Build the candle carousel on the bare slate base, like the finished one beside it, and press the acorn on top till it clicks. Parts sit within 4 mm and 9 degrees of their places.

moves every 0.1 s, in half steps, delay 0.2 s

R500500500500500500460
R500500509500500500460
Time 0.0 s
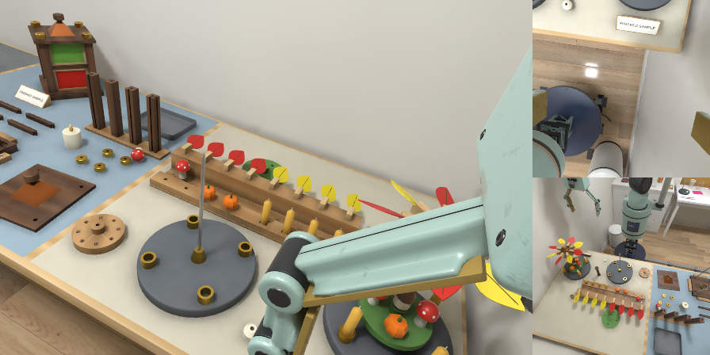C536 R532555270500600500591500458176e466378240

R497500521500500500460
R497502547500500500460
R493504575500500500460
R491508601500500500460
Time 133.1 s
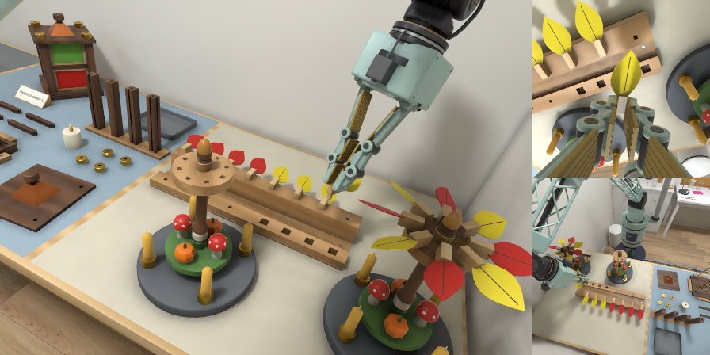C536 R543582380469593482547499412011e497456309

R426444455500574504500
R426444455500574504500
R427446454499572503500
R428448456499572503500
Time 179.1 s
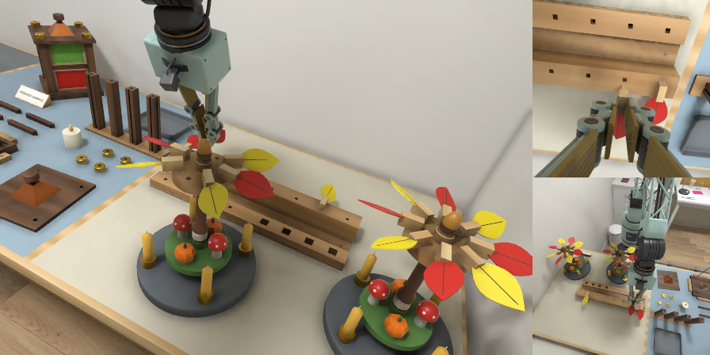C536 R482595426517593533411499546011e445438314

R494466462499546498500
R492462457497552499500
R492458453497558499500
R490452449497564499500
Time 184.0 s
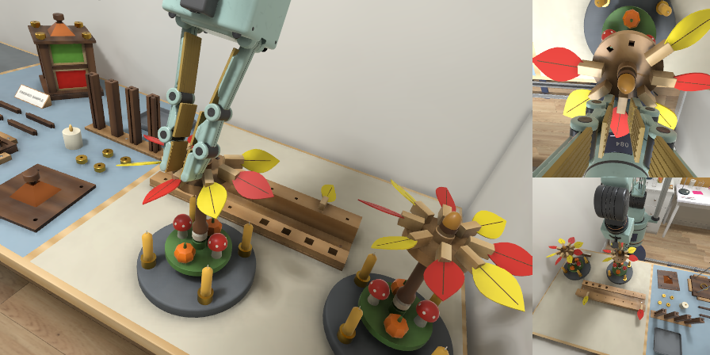C536 R483564351482593469587500450021e454423288

R500474500
R509456500
R522444500500498500507
R550442502
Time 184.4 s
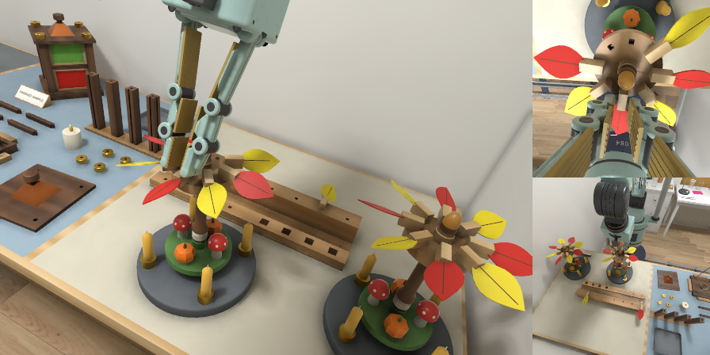C536 R483560351482593469587500450019e453422285

R574446505
R598462513498498501500
R607482526
R609514543497496499500
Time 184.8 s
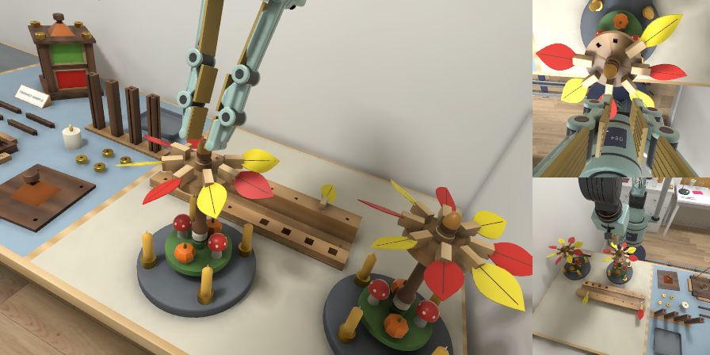C536 R492550351482594469587500451026e455422283

R604538555497496499500
R597556563497496499500
R595562564499496498500
R592568566
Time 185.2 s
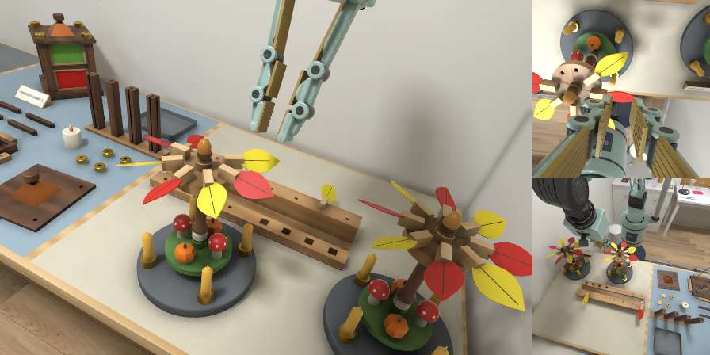C536 R516552361481593468588501452026e472435298

R588568567501496497500
R580578569501496497500
R568588568500496496500
R554596567502496495500
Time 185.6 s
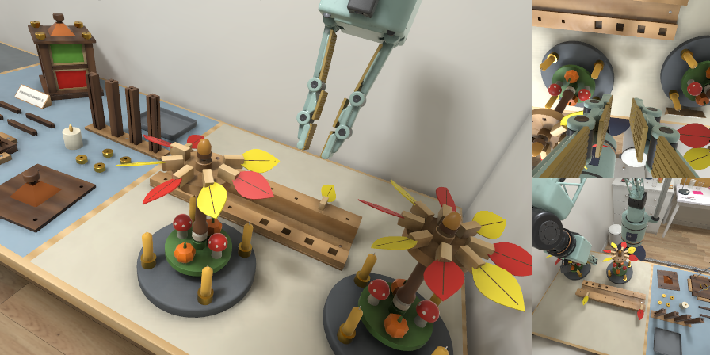C536 R534564374481592466589502454026e487453313

R543600568503496496500
R531596561
R523588554
R515572544503498496500
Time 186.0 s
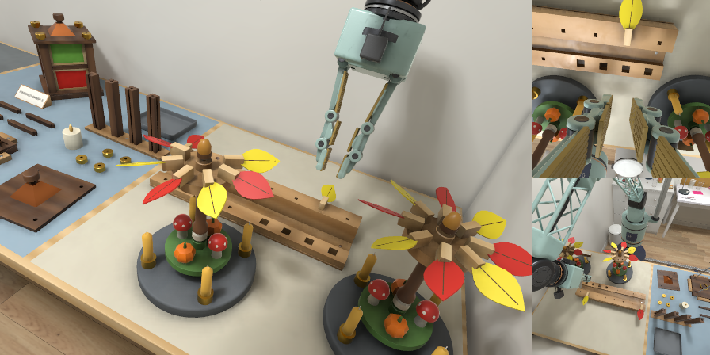C536 R544581386482592465590501456026e494468324

R513558534
R507540523
R505522513
R502510508
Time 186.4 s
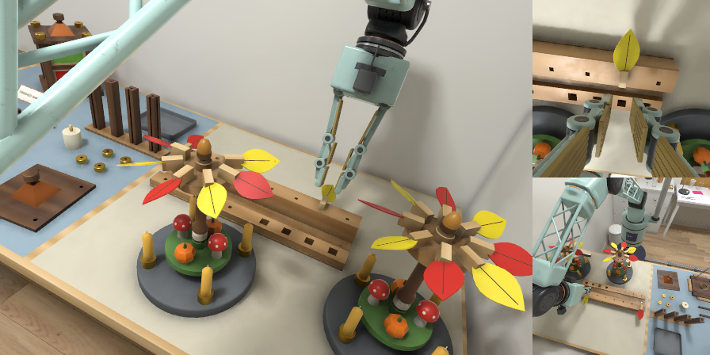C536 R548597396483592465590500457026e498484333

hold
hold
hold
R500508500
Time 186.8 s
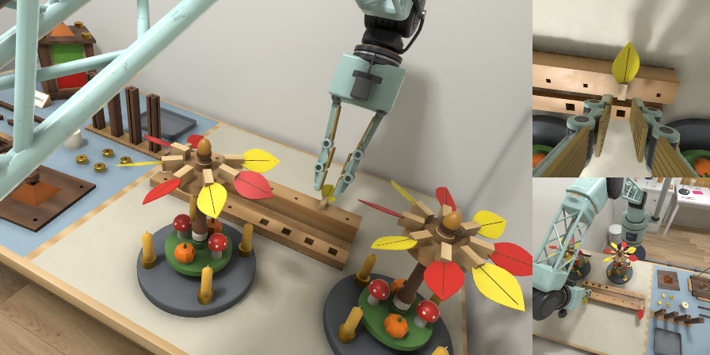C536 R548599397484592466590500457026e499485334

R500518500
R500528500
R500532500
R500526500
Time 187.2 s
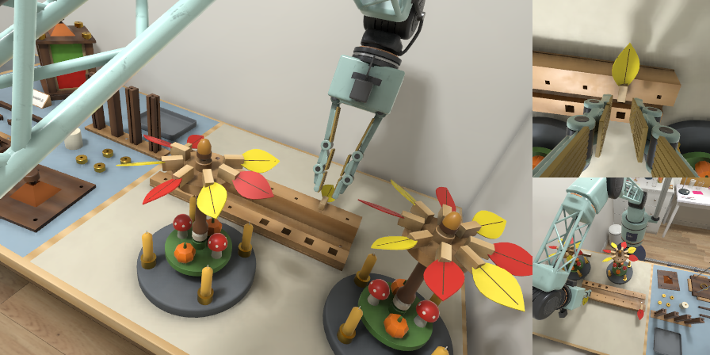C536 R548601398484593466590500457026e499485334

R500518500502498499474
R500508500
hold
R501500502500500500500
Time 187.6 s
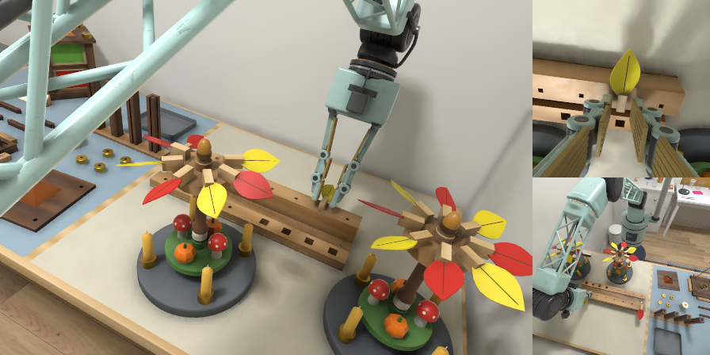C536 R548606397484593466591500458023e499486335

R500500500
hold
R500498500
R500490500
